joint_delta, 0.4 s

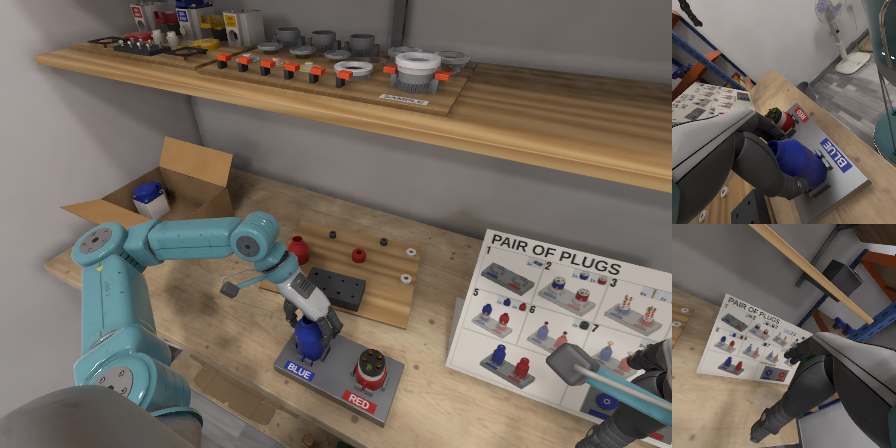R joints 117 21 -51 99 70 -113 66, 491 -75 342, 9 11 -99, 99 6 10, 96, tips 15 -12 123, 21 106 124, 4 106 125. L joints 115 95 -90 136 111 -65 -20, 351 287 102, 0 0 -100, -51 86 0, 54, tips 15 -10 125, 21 -79 126, 4 -78 126. Torso joints 242. Base. Camera 202 -31 668, 42 64 -65, 84 -55 0

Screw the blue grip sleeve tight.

R500500500500500500500500 L495486496477534488430483t501481498i499513498m500507498 B500500500
